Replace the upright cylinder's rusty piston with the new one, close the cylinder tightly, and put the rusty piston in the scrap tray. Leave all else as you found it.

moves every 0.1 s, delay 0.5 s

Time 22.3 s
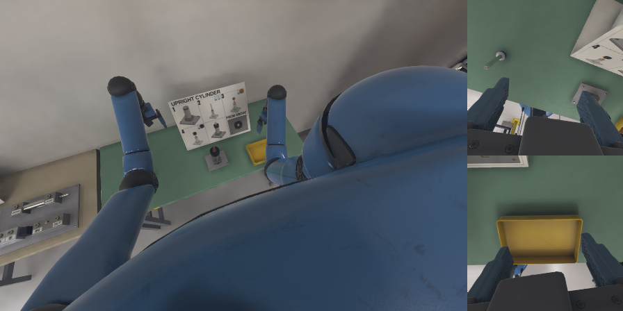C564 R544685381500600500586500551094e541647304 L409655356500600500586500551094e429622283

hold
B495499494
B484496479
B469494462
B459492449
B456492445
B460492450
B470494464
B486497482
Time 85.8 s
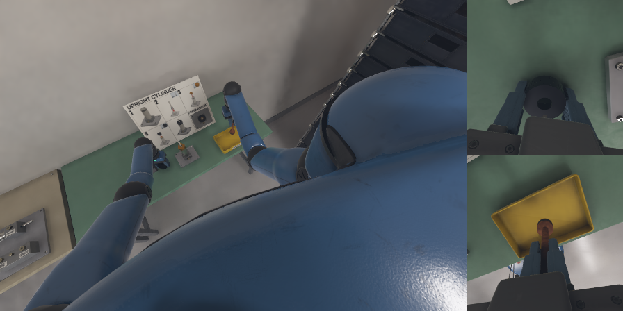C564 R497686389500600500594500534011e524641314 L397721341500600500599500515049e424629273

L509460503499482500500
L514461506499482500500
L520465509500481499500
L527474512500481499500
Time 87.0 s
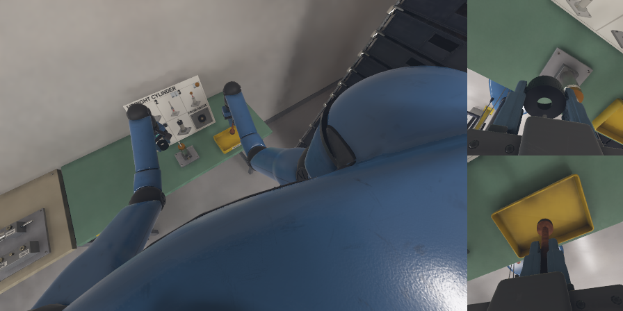C564 R497686389500600500594500534011e524641314 L415677350500600499555501583049e433632273

L501501500501500499500
hold
hold
L500508499
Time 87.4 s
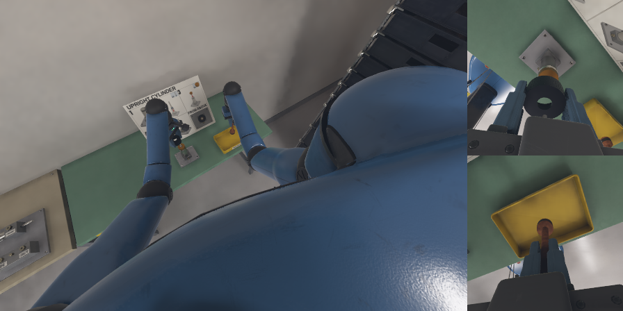C564 R497686389500600500594500534011e524641314 L428678356499600500537501593049e439629277

L500516499
L500523499
L500525500
L500521500
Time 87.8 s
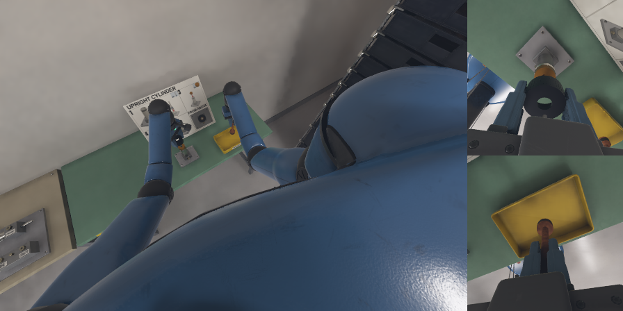C564 R497686389500600500594500534011e524641314 L429679356500600500536500593049e439629277

L500515500
L500511499
L500509499
L500505499
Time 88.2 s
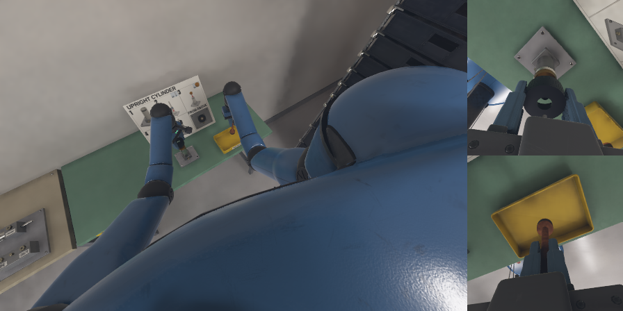C564 R497686389500600500594500534011e524641314 L429686356500600500536500593049e439629277

L500502499
hold
hold
L500502499500522500500
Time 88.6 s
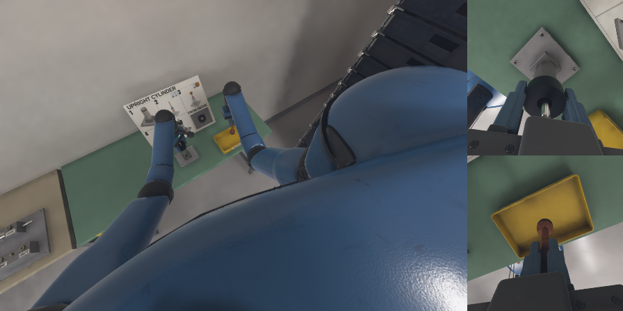C564 R497686389500600500594500534011e524641314 L429694356500600500536500593049e439629277

L500502499500544500500
L500502499500552500500
L500502499500553500500
L500502499500553500500
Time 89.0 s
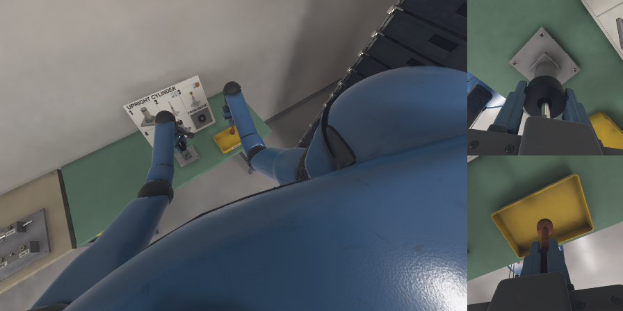C564 R497686389500600500594500534011e524641314 L429695356500600500536500593049e439629277

L500502499500553500500
L500502499500553500500
L500502499500553500500
L500502500500553500500
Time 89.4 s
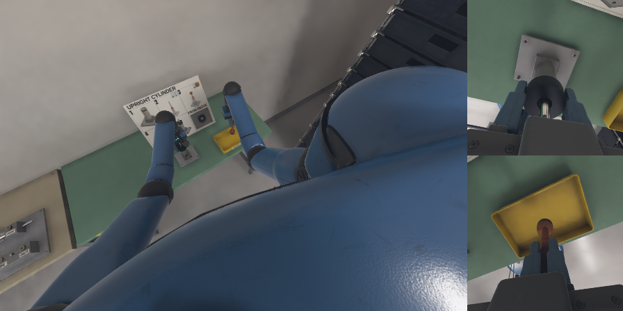C564 R497686389500600500594500534011e524641314 L429695356500600500584500555049e439629277

L500502500500554500500
L500502499501554500500
L500502499500553500500
L500502499500553500500
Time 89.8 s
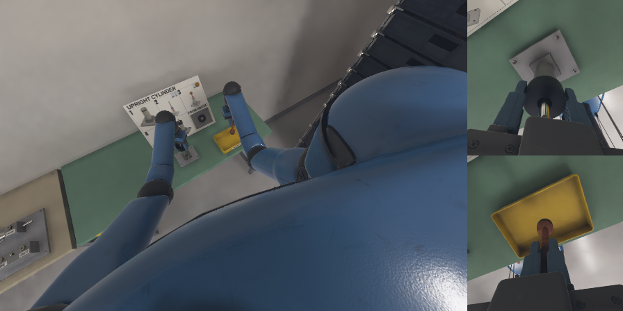C564 R497686389500600500594500534011e524641314 L429695356500600500598500478049e439629277

L500502499500553500500
L500502499500553500500
L500502499500553500500
L500502499500553500500
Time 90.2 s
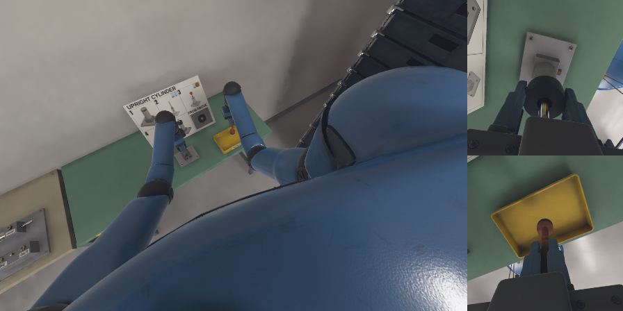C564 R497686389500600500594500534011e524641314 L429695356500600500552500414049e439629277

L500502499500553500500
L500502499500553500500
L500502499500549500514
L500502499500532500510
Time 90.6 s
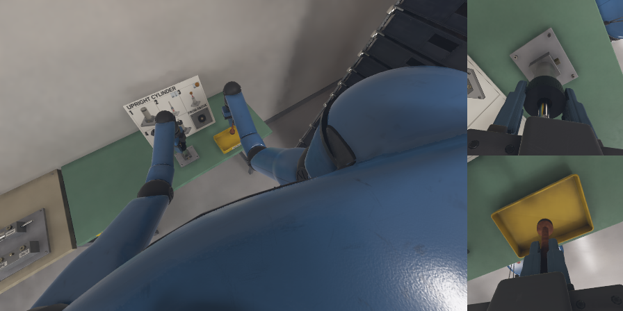C564 R497686389500600500594500534011e524641314 L429695356500600500474500403049e439629278

L500502499500513500500
hold
hold
hold
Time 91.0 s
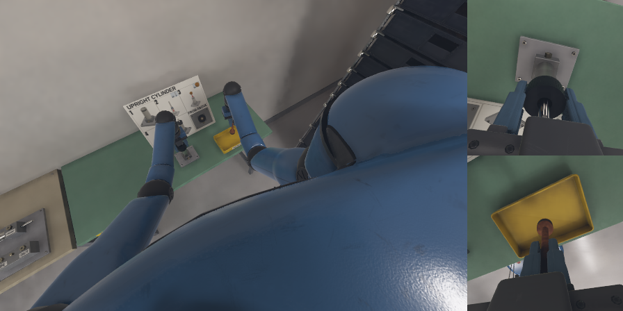C564 R497686389500600500594500534011e524641314 L429695356500600500413500450049e439629277

hold
hold
hold
L500499500500477500500
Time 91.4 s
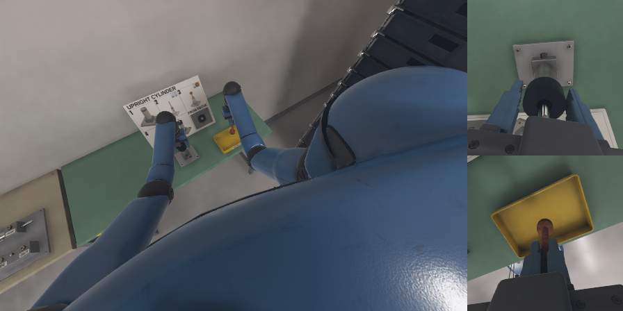C564 R497686389500600500594500534011e524641314 L429696356500600500405500468059e439629277

L500499500500454500500
L500499500500446500500
L500500500500446500500
L500500500500446500500
L500499499500445500500
L500499499500445500500
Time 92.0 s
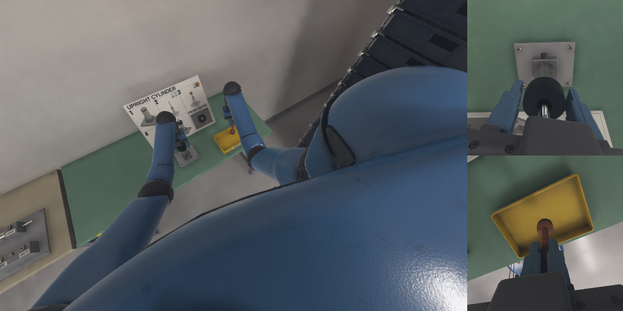C564 R497686389500600500594500534011e524641314 L429695356500600500411500455059e439629277

L500500500500445500500
L500500500500445500500
L500499500500446500500
L500499499500446500500
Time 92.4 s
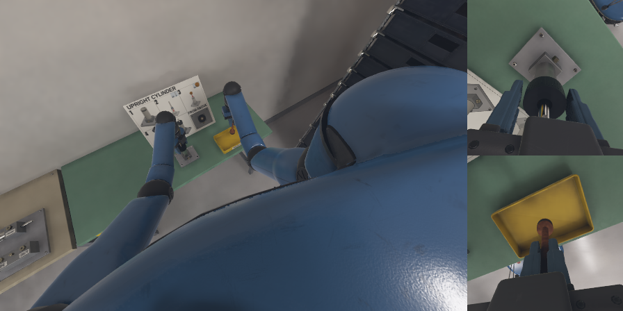C564 R497686389500600500594500534011e524641314 L429695356500600500472500404059e439629277

L501499499500445500500
L501500499500445500500
L500499500500446500500
L500499500500446500500
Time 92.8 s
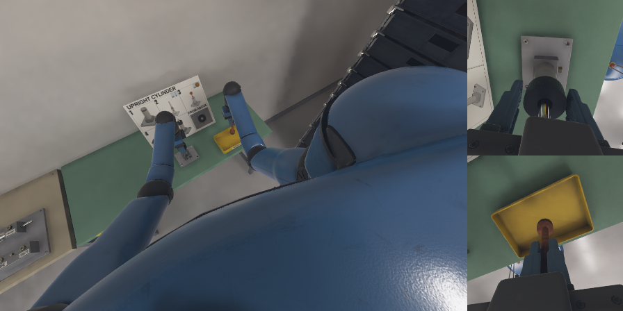C564 R497686389500600500594500534011e524641314 L429695356500600500553500415059e439629277

L500499500500445500500
L500500499500445500500
L500500499500446500500
L500499500500446500500
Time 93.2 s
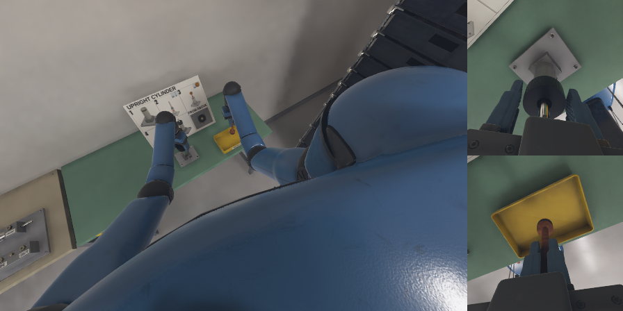C564 R497686389500600500594500534011e524641314 L429695356500600500598500482059e439629277

L500499500500445500500
L500499500500445500500
L500500499500445500500
L500500499500445500500
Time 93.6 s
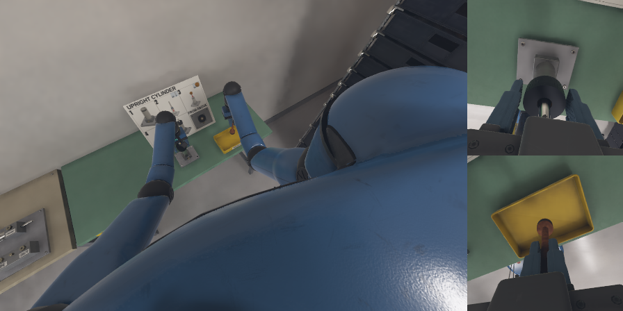C564 R497686389500600500594500534011e524641314 L429695356500600500579500561059e439629277

L500499500500446500500
L500499500500446500500
L500499500500445500500
L500500499500445500500
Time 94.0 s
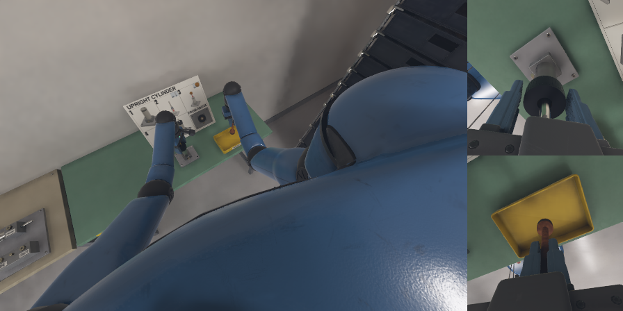C564 R497686389500600500594500534011e524641314 L429695356500600500508500600059e439629277

L500499499500449501460
L500500500500468501460
L501500500500488500460
L500499500500498500460
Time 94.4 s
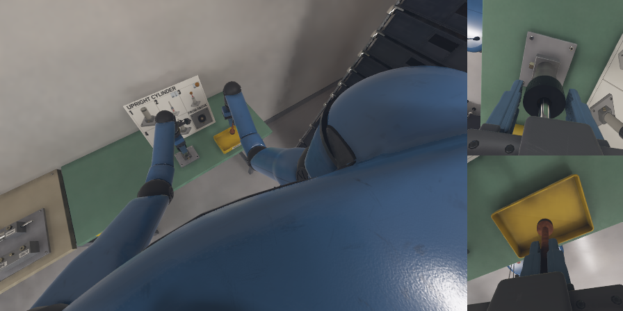C564 R497686389500600500594500534011e524641314 L429695356500600500432500573059e439629277

L500499499500503500490
L500499499501523500490
L500499499500544500490
L500499500500553500500
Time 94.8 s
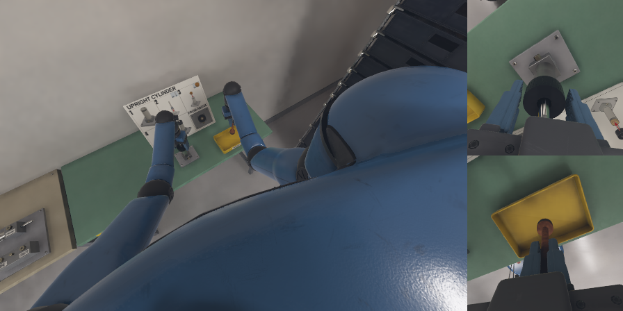C564 R497686389500600500594500534011e524641314 L429695356500600499401500512055e439629277

L500499500500554500500
L500499500500555500500
L500499499500555500500
L500499499500554500500
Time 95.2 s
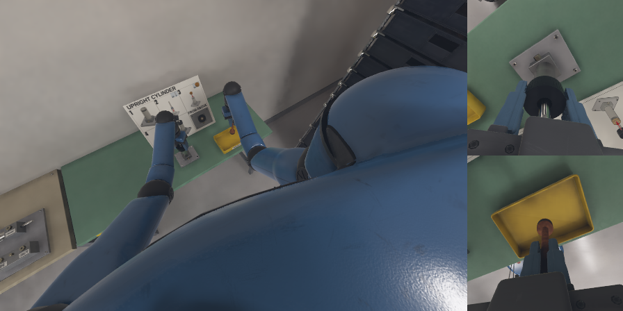C564 R497686389500600500594500534011e524641314 L429695356500600500403500525049e439629277

L500499499500555500500
L500499499500555500500
L500499499500555500500
L500499499500555500500
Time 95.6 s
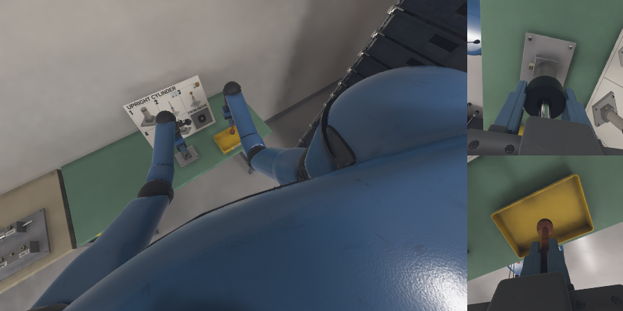C564 R497686389500600500594500534011e524641314 L429695356500600500452500588048e439629277

L500499499500554500500
L500499499500554500500
L500499499500555500500
L500499499500555500500
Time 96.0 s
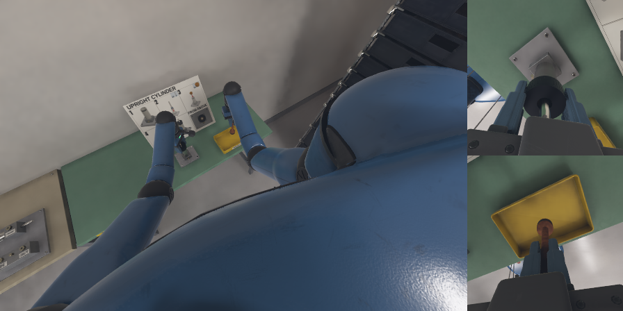C564 R497686389500600500594500534011e524641314 L429695356500600500533500594048e439629277

L500499499500555500500
L500499499500555500500
L500499499500554500500
L500499499500554500500
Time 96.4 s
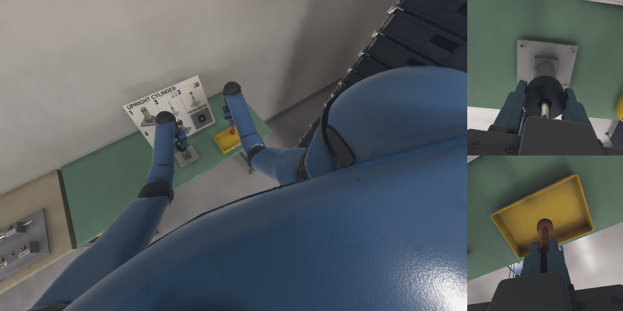C564 R497686389500600500594500534011e524641314 L429695356500600500592500539048e439629277

L500499499500555500500
L500499499500555500500
L500499499500555500500
L500499499500555500500
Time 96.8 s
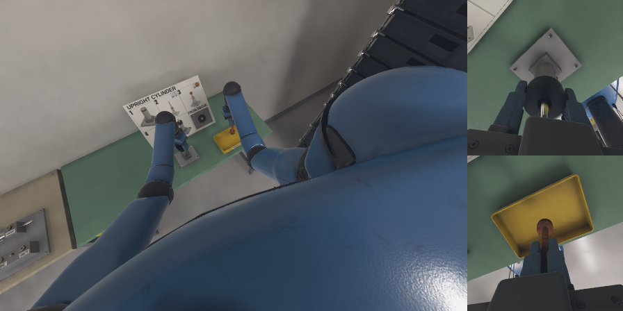C564 R497686389500600500594500534011e524641314 L429695356500600500591500458048e439629277

L500499499500555500500
L500499499500554500500
L500499499500554500500
L500499499500555500500
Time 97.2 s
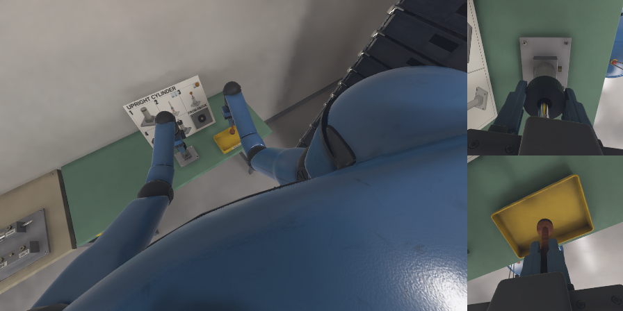C564 R497686389500600500594500534011e524641314 L429695356500600500530500405048e439629277

L500499499500552500514
L500499499500533500511
L500499499500512500500
L500499499500502500500
